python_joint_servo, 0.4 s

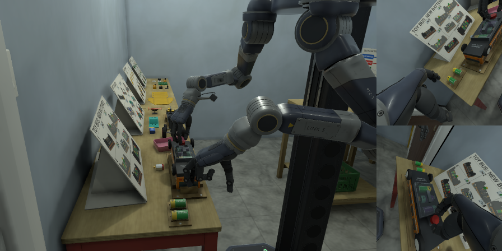R joints 89 42 -117 109 46 -51 -16, 378 -149 117, 0 0 -100, 69 72 0, 28, tips 15 26 125, 24 68 125, 7 69 126, -10 40 66, -21 39 60. L joints -55 -37 60 119 45 -63 -22, 350 253 153, 0 0 -100, -91 42 0, 90, tips 15 5 124, 23 -99 126, 6 -100 125, -10 -40 66, -21 -39 60. Torso joints 720. Base. Camera 496 844 530, -13 -93 -34, -99 13 2
right.servo_j([1.556, 0.734, -2.050, 1.902, 0.806, -0.892, -0.285])
right.gripper.move(0.028)
right.move_thumb(0.015, 0.026, 0.125)
right.move_index(0.024, 0.068, 0.125)
right.move_middle(0.007, 0.069, 0.126)
right.move_ring(-0.010, 0.040, 0.066)
right.move_little(-0.021, 0.039, 0.060)
left.servo_j([-0.969, -0.638, 1.050, 2.073, 0.779, -1.092, -0.380])
left.gripper.move(0.090)
left.move_thumb(0.015, 0.005, 0.124)
left.move_index(0.023, -0.099, 0.126)
left.move_middle(0.006, -0.100, 0.125)
left.move_ring(-0.010, -0.040, 0.066)
left.move_little(-0.021, -0.039, 0.060)
torso.move(0.720)
base.move(0.000, 0.000, 0.000)

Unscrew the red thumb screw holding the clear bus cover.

right.servo_j([1.863, 0.459, -2.380, 2.010, -0.026, -1.106, 0.578])
right.move_thumb(0.016, 0.026, 0.125)
right.move_index(0.024, 0.069, 0.125)
right.move_little(-0.021, 0.040, 0.060)
left.servo_j([-0.969, -0.636, 1.047, 2.069, 0.777, -1.089, -0.380])
left.move_index(0.024, -0.100, 0.125)
left.move_middle(0.006, -0.099, 0.125)
torso.move(0.721)
